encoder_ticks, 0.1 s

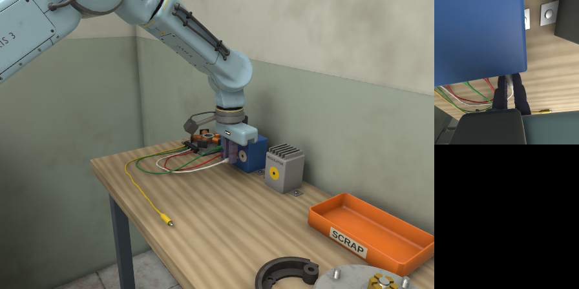R joints -10 51 -7 77 -10 61 -16, 679 59 899, 1 -1 -100, 1 -100 1, 10. Torso joints 522. Camera 233 -535 1230, 53 76 -38, 82 -57 1
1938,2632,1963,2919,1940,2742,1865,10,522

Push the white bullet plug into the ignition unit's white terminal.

1939,2640,1962,2903,1937,2752,1863,0,522
